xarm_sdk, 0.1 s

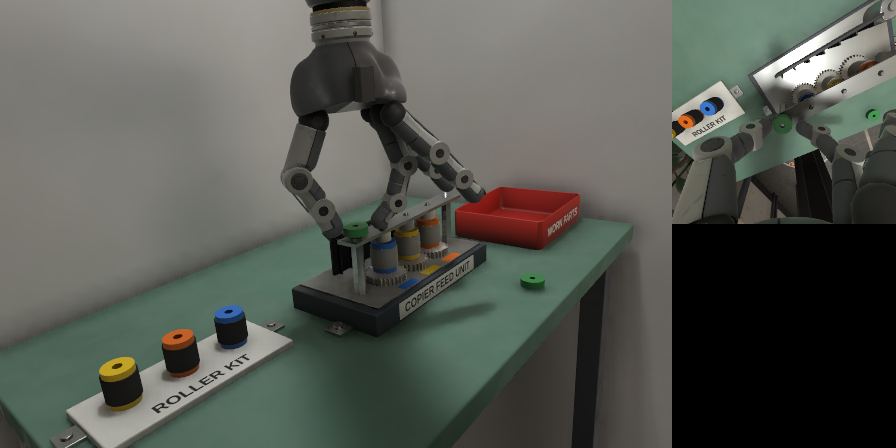R 600 7 123, 0 0 -100, -33 -94 0, 32, tips 0 -29 176, 30 125 157, 0 27 178, -30 124 157. Camera 180 319 276, 79 -54 -30, -58 -81 -9
arm.set_servo_cartesian([600.3, 7.0, 123.2, -179.9, 0.2, -19.4])
arm.set_gripper_position(180)
arm.move_thumb(0.0, -28.8, 176.1)
arm.move_index(30.3, 124.6, 157.0)
arm.move_middle(0.0, 26.7, 178.2)
arm.move_ring(-30.3, 124.5, 157.1)

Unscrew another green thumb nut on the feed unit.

arm.set_servo_cartesian([599.9, 6.6, 122.7, -179.9, 0.2, -47.9])
arm.set_gripper_position(179)
arm.move_thumb(0.0, -29.0, 176.1)
arm.move_index(30.3, 124.7, 156.9)
arm.move_middle(0.0, 26.0, 178.2)
arm.move_ring(-30.3, 124.5, 157.0)
